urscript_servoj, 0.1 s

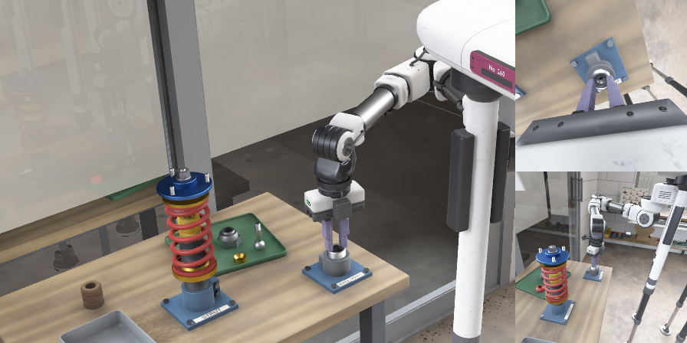R joints 15 94 -95 138 -92 83 -58, 437 261 77, 1 0 -100, 0 -100 0, 21. Torso joints 560. Base. Camera -935 875 991, 85 -28 -44, -35 -93 -7
servoj([0.2684, 1.6433, -1.6652, 2.4003, -1.5973, 1.4547, -1.0111])
rq_move(206)
set_torso([0.560])
set_base([0.000, 0.000, 0.0000])

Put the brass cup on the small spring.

servoj([0.2680, 1.6457, -1.6596, 2.3991, -1.5914, 1.4568, -1.0121])
set_base([0.000, 0.000, 0.0001])
